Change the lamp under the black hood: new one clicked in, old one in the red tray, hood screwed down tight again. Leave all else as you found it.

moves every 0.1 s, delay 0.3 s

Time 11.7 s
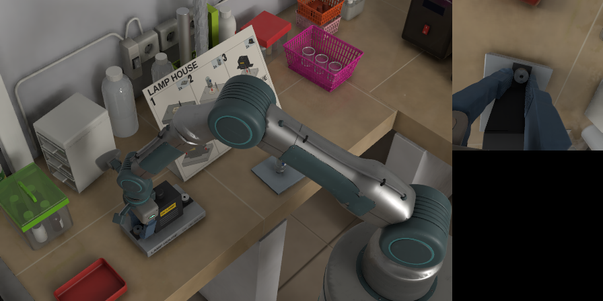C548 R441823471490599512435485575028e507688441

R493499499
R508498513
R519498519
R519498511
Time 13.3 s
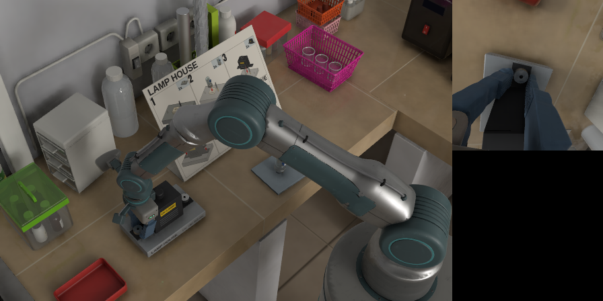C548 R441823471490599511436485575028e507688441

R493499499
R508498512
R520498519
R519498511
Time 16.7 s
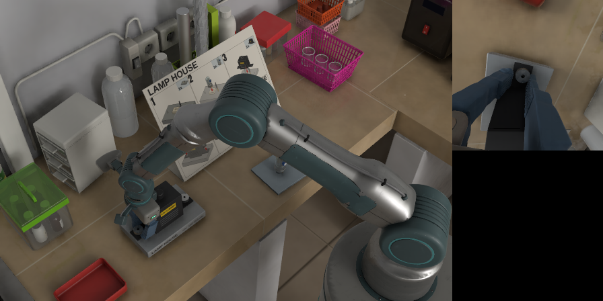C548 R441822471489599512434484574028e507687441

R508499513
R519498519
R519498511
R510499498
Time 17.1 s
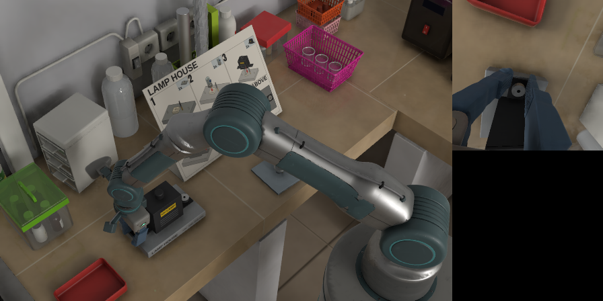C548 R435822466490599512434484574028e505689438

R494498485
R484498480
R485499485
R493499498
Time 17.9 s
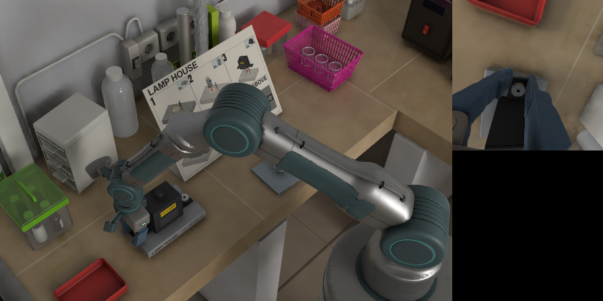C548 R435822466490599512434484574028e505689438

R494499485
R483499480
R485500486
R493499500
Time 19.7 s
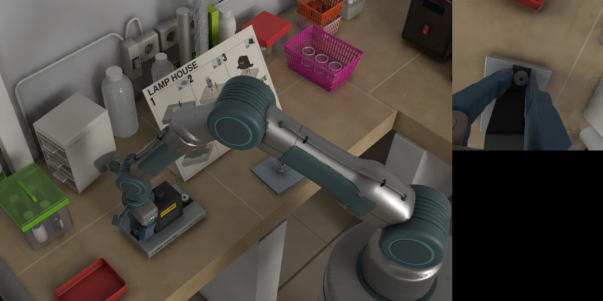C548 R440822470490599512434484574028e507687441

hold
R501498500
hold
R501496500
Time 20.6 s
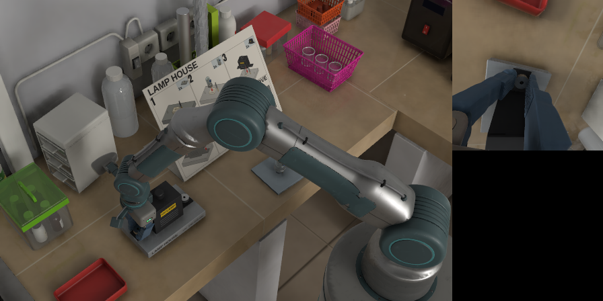C548 R439822468490599512434484573022e507687440

R518499483
R519503480
R515507484
R509509490
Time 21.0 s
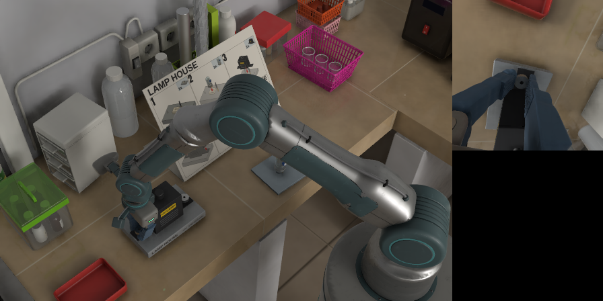C548 R441819466490599512434484573022e508684438

R505508496
R503505499
R502502500
hold
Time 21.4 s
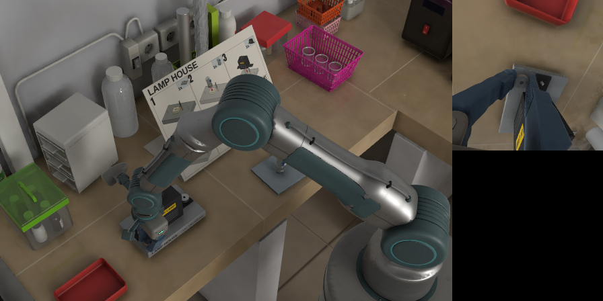C548 R447822459490599512434484573022e508682435

hold
hold
R501498500500500500510
hold
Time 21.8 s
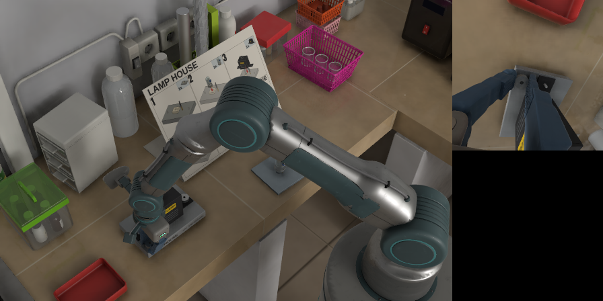C548 R448824459490599512434484573022e508683435

hold
hold
hold
R500498501
R500492502500498500500
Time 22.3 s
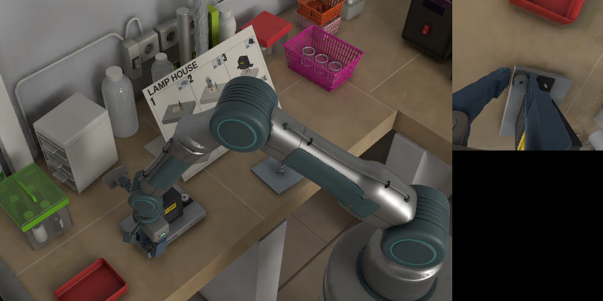C548 R447824459490599512434485573032e508683435

R501483502501495500500
R503472502502485499503
R504463502503470497500
R505460504504460495500
R505463504504456495500
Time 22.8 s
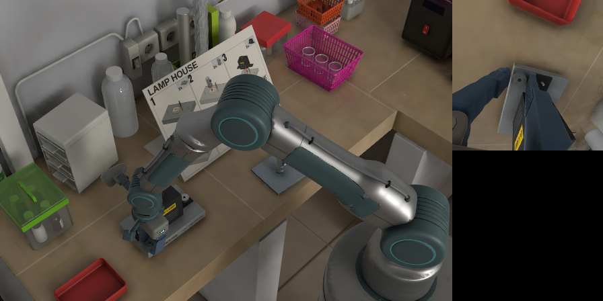C548 R447821460490599512431484571032e509681435

R506468505503456494500
R507473507503456494500
R509478509502456494500
R511482510501456494500
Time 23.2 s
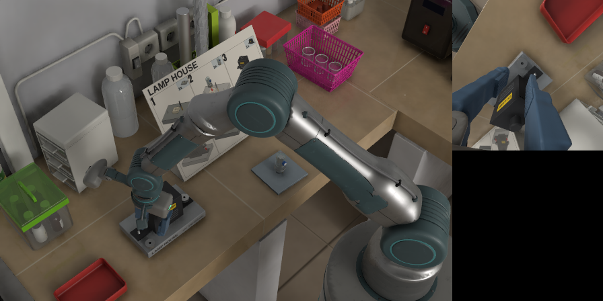C548 R449806461489599511404487525035e516671434

R512486512500456494500
R513488514500455494500
R515491516499455494500
R518493518497456495500
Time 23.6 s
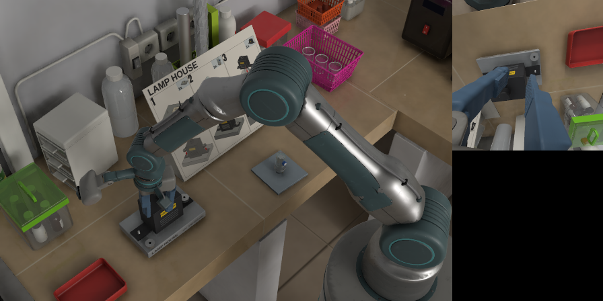C548 R452797465492599508408496461035e522666436

R520496520496456495500
R521498522496456496500
R521500522495456497500
R520500521493456499500
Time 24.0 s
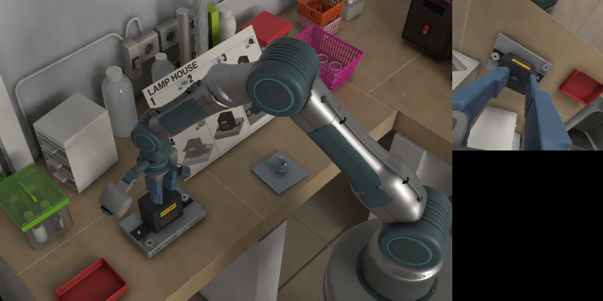C548 R458793472497600502451500413035e525665441

R521508521493461499500
R522522523493470499500
R519536519494481498500
R511543511
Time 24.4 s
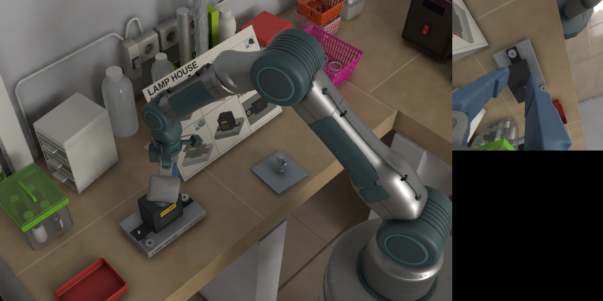C548 R466793481502600493515492401035e527667449

R504541502
R502531499501500500500
R501518499
R501507500
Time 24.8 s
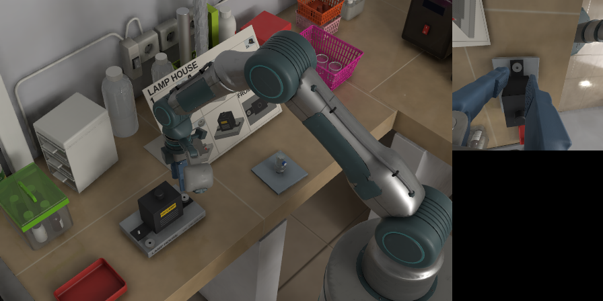C548 R473807489507599485544483412035e524677458

hold
hold
hold
hold
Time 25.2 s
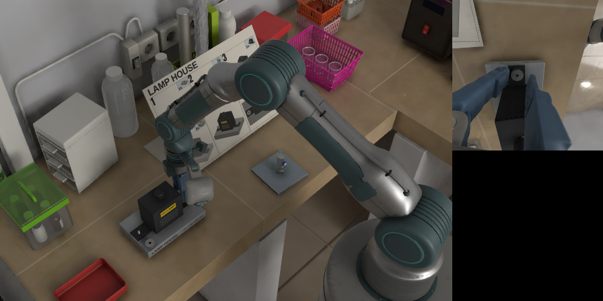C548 R473817488507599486544484411035e521682460

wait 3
R501504501
R501510501
R501513501
R501512501
R501508501
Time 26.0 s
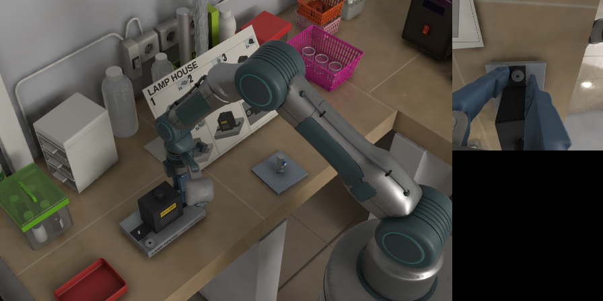C548 R473818489507599486544484411035e520683461

R501505501500500500476
hold
R501499501
hold
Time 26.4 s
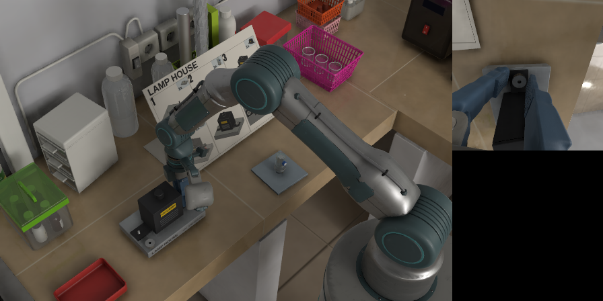C548 R472823489507599486544484411035e519687462

R502498499500498501500
R503499499500488501500
R504500500500477500500
R504500501500471500500
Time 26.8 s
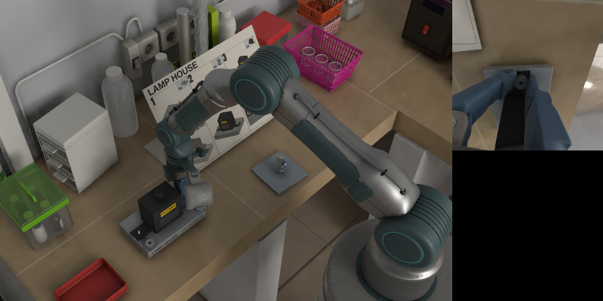C548 R472823490507599486544484411022e518687462

R504500501500472500500
R503500500500483500500
R502500499500494500510
R502500499500499500506
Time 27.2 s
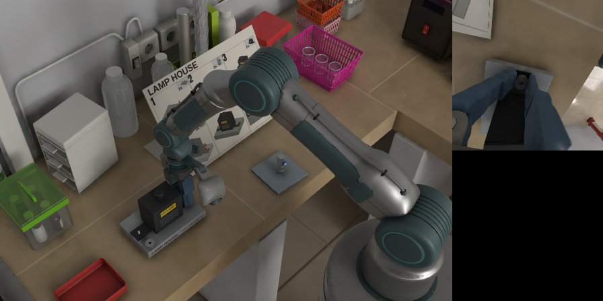C548 R473823491511599489570484430022e518688462

hold
hold
hold
hold
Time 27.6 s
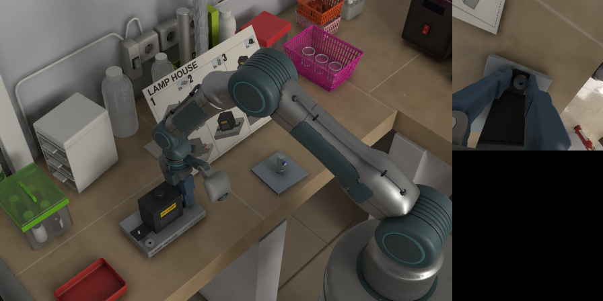C548 R473824491512599490577484438032e517688462

R501499499500501500500
R496497496500508500500
R493496495500515500500
R504496504500512500500
R516497515
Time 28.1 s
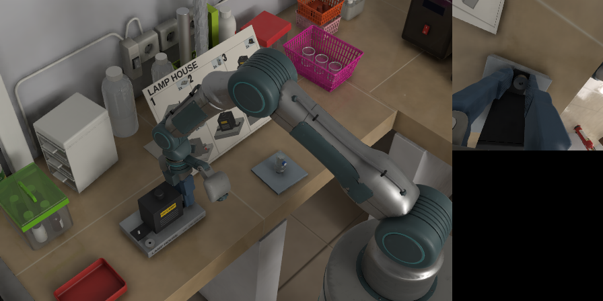C548 R473824491512599490576484437028e517688462

R518498511
R510498500
R495498486
R483498481
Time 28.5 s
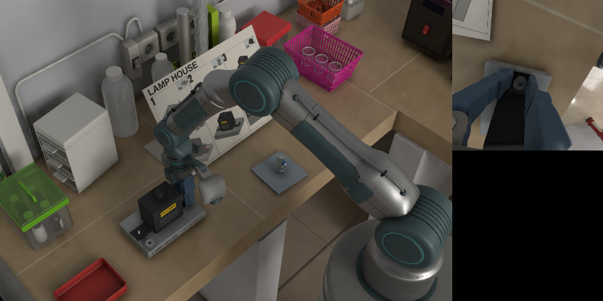C548 R475823492511599488566484427028e519687463

R483499487
R492499499
R508499513
R520499519
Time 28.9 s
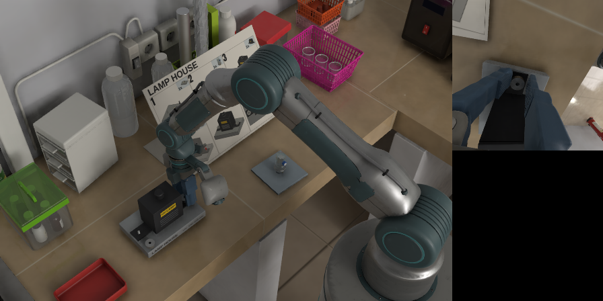C548 R473823489510599488566484427029e518687461

R519499512
R510498499
R495498486
R483498480
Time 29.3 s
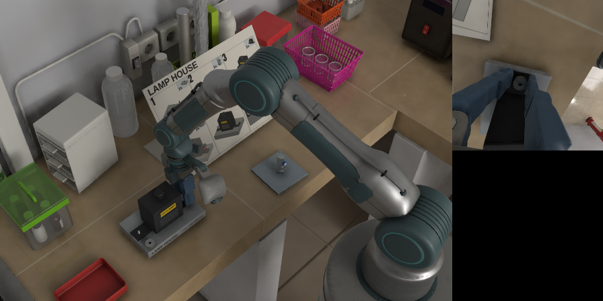C548 R475823492511599488566484427028e519687463

R483499487
R492500499
R508499513
R520498519
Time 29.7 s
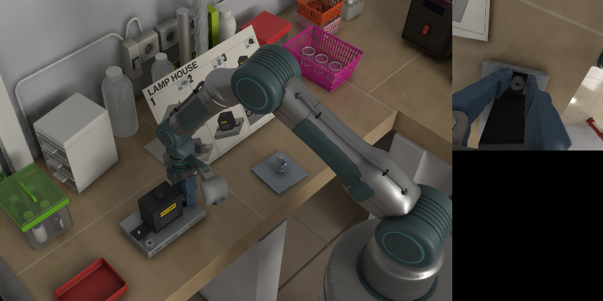C548 R473823489510599488566485427029e518686461

R519498512
R510499499
R494499486
R483498481
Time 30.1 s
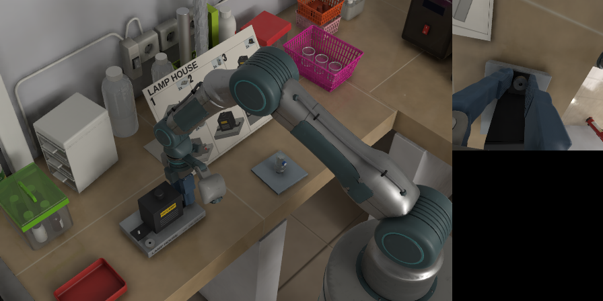C548 R475823492511599488566484427028e519687463

R487499487
R497499497
R502499502
hold
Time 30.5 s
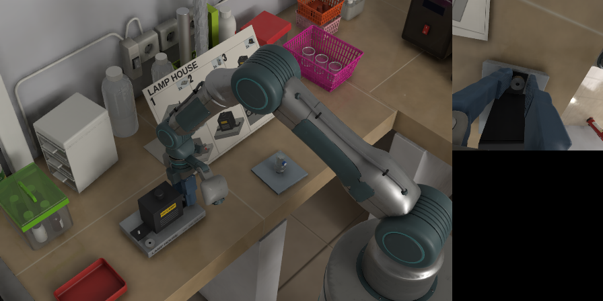C548 R473823489510599488566484427029e518686461

hold
hold
hold
hold
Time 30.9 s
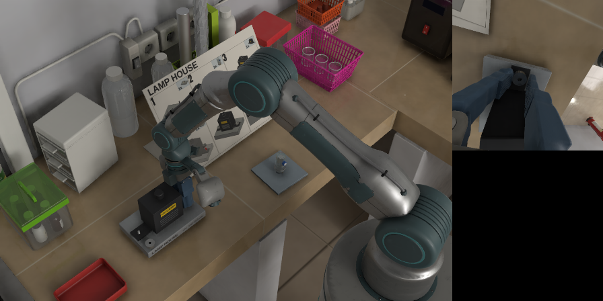C548 R472823489511599488566484427028e517687461

hold
R497498500
R496498502
R506499510
R518499517
R519499513
R511499501
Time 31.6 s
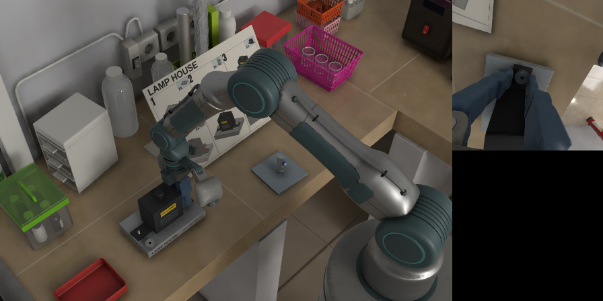C548 R471823489511599488566484427028e517688461

R495499486
R483498480
R483498487
R493499500
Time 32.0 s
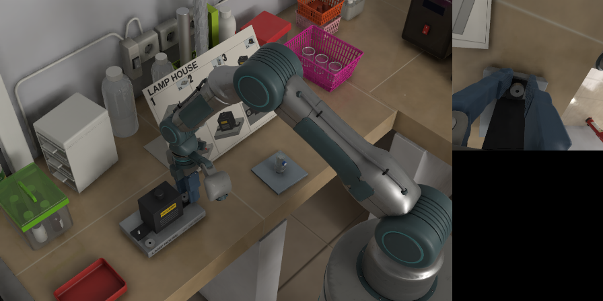C548 R477823493510599488566484427028e520686463

R508499514
R520499519
R518498513
R510498500
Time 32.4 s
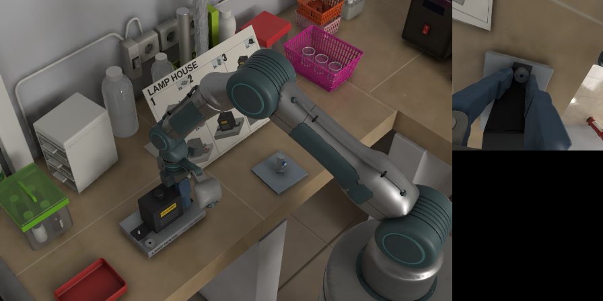C548 R471823488511599488566484427028e517688461

R495499486
R483499480
R484499487
R493499500
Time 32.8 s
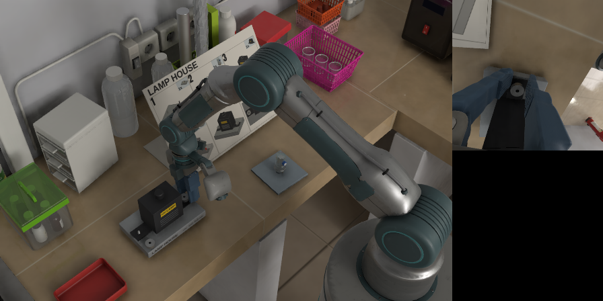C548 R477823493510599488566484427028e520686463

R507498514
R519499519
R518499513501500501500
R510499501
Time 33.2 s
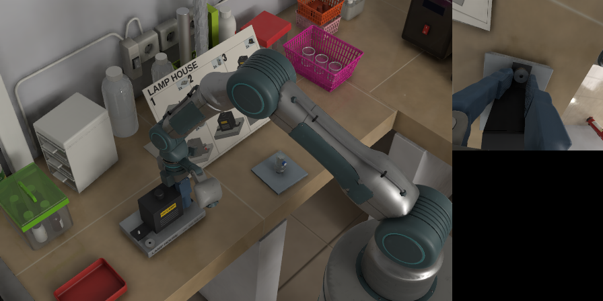C548 R471823488511599488566484427028e517688461

R495498486
R484498480
R484499487
R493499500
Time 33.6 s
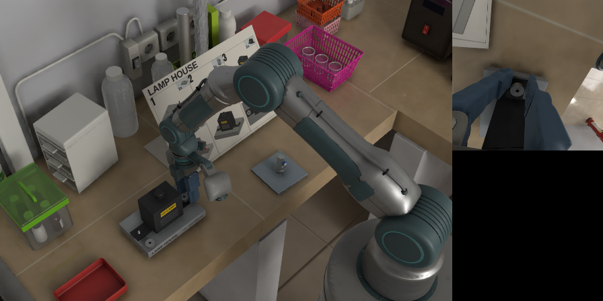C548 R477823493510599488566484427028e520686463

R507498513
R519498519
R519498513
R510499500
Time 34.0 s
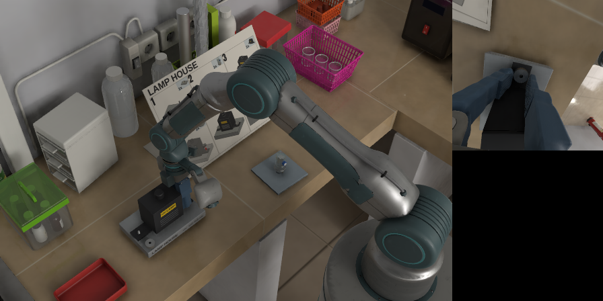C548 R471823488511599489566484427028e517688460

R495499486
R483499481
R483499487
R493499499
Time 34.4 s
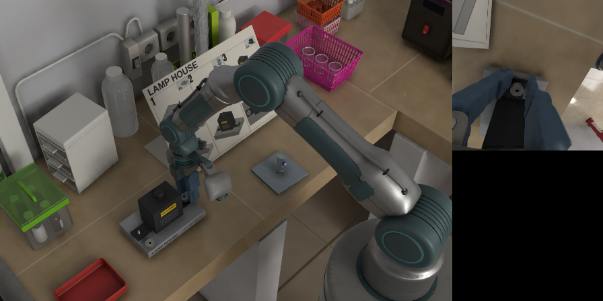C548 R477823493510599488566484427028e520686463

R508498513
R520498519
R518498513
R510499499
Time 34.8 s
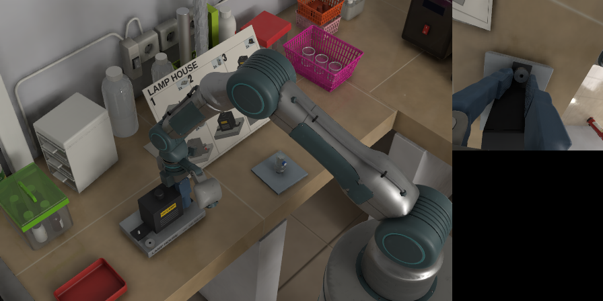C548 R471823488511599489566484427028e517687460

R494499485
R484498480
R487499487
R497499498
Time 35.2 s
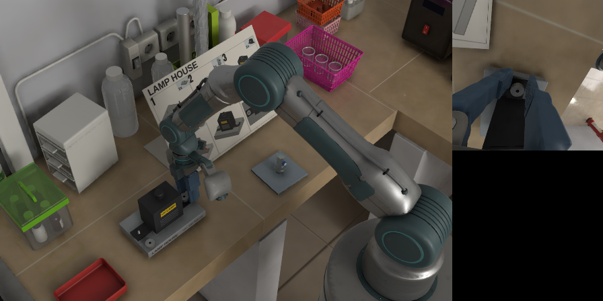C548 R477822493510599488566484427028e520686463

R502499502
hold
hold
hold
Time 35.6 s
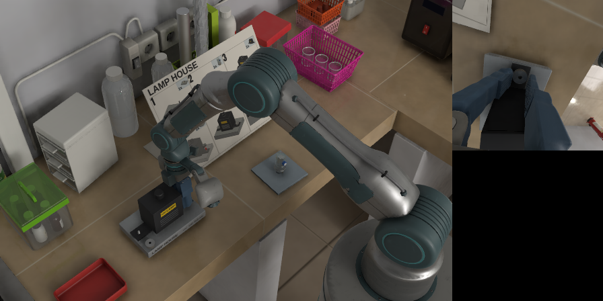C548 R472822488511599489566485427028e517687460

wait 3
R498499500
R497499502
R507498510
R518498517
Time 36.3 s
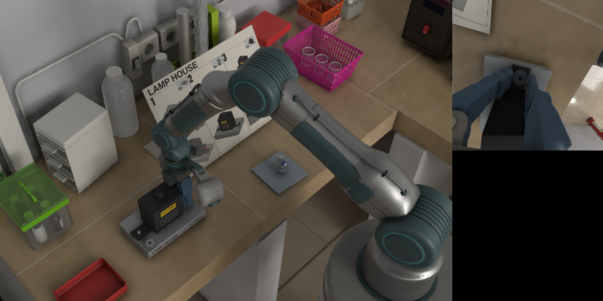C548 R472822489511599488566484427028e517687461

R519498513
R510499501
R495499486
R484499480
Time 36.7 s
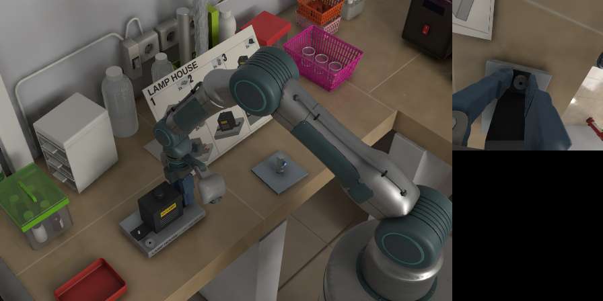C548 R474822492511599488566484427028e519687463

R484499488
R493499500
R507498513
R519498519
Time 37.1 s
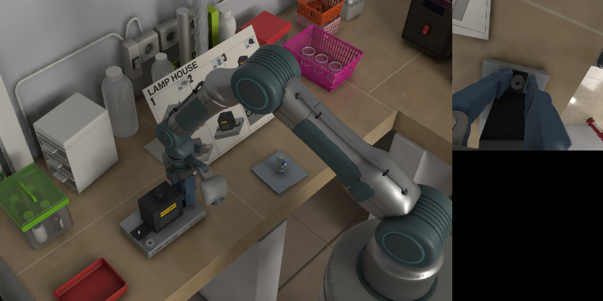C548 R473822489510599489566485427029e518686461

R519498512
R511498501
R495498486
R483499480
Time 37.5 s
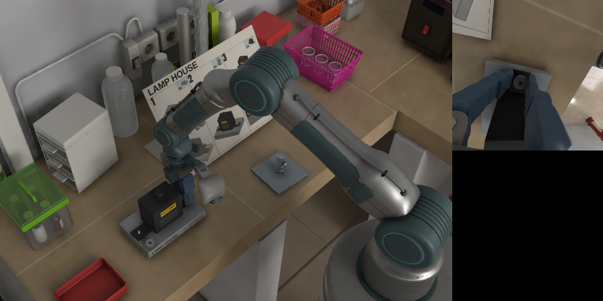C548 R474822492511599488566484427028e519687463

R483500487
R493500500
R508498513
R520498519
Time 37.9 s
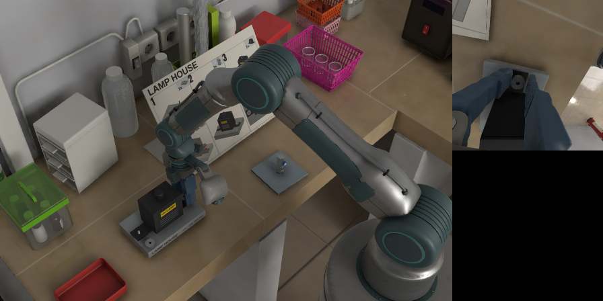C548 R473822489510599489566485427029e518686461

R518498513
R510498499
R495498485
R484499480
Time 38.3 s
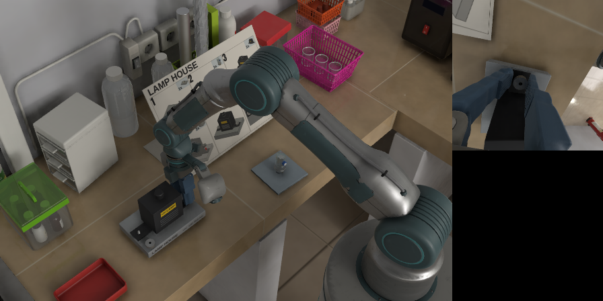C548 R475822492511599488566484427028e519687463

R483500487
R492499500
R507499513
R520498519
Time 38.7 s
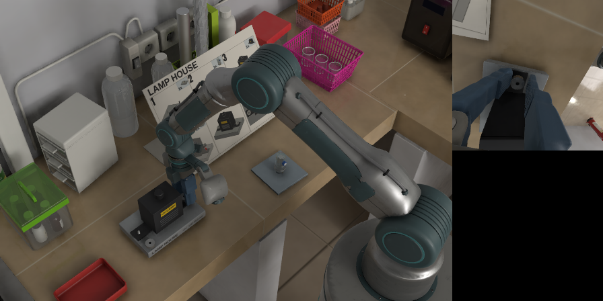C548 R473822489510599489566485426029e518686461

R519498512
R510499500
R494499485
R484499480
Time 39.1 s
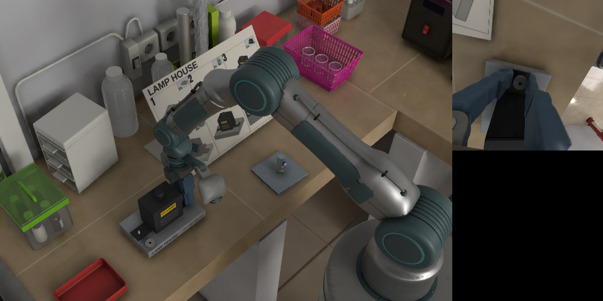C548 R475822492511599488566484427028e519687463

R487499487
R497499498
R502499503
hold
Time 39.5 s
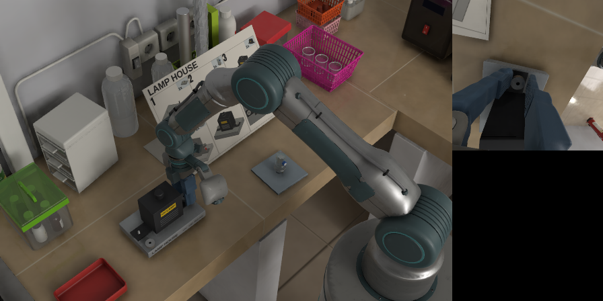C548 R473822489510599489566485427029e518686461

hold
hold
hold
hold
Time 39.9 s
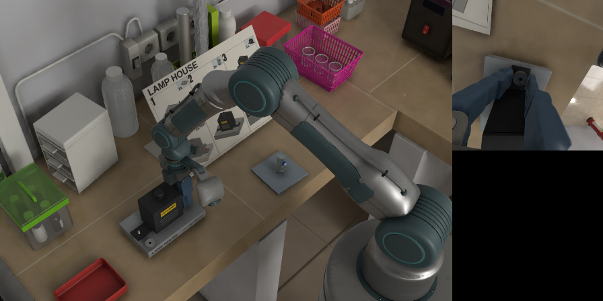C548 R472822489511599488566484427028e517687461

hold
R503498502
R504499504500500500472
R504499504
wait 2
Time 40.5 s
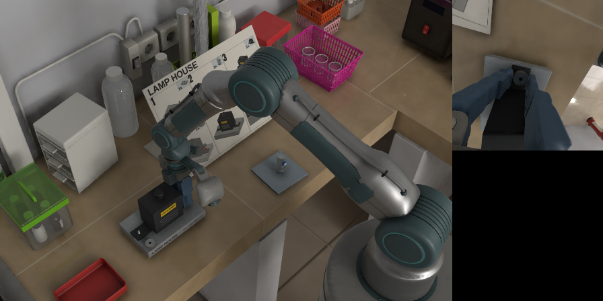C548 R472822489511599488566484427028e518687461

hold
R502497499
R502495499
R502492499
